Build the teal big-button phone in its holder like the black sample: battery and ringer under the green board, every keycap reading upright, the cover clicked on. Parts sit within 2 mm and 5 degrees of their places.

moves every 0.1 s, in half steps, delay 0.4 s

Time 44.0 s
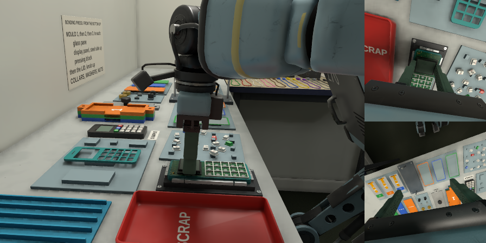C518 R533487479500600501485501401110e569456542 L504558361497600499505502600043e553502300

L503502503
L502502501501500498500
L500504500503500495500
L500504500503500495500
hold
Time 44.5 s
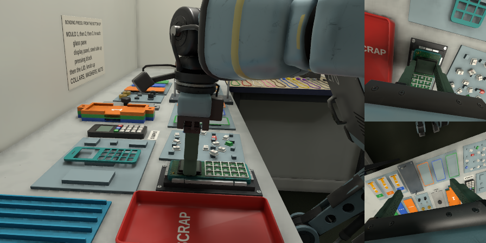C518 R533487479500600501485501401110e569456542 L504559361497600498505502600043e553502301

hold
L498498499498500504500
L497494497497500505500
hold
L498498499499500502500
hold
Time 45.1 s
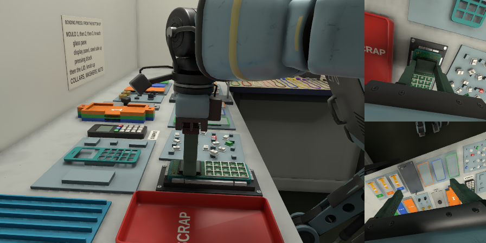C518 R533487479500600501485501401110e569456542 L504559361499600500505500600043e552502301

hold
L500502500
L502504501
L503504503
L505502504
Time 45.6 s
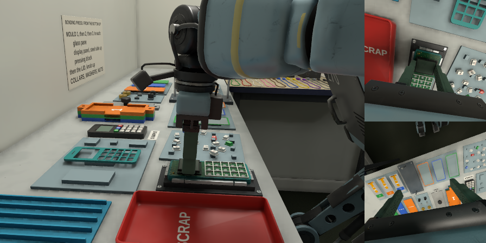C518 R533487479500600501485501401110e569456542 L504558361496600498505502600043e553502301

hold
L502502501502500496500
L500504500503500495500
hold
L500504500501500498500
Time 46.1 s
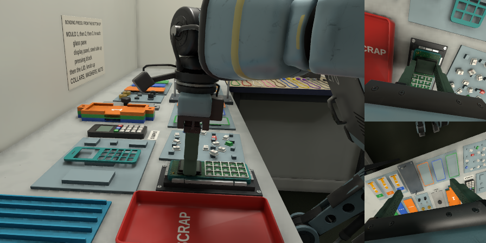C518 R533487479500600501485501401110e569456542 L504559361496600498505502600043e553502301

hold
hold
L498498499498500504500
L496494498497500505500
hold
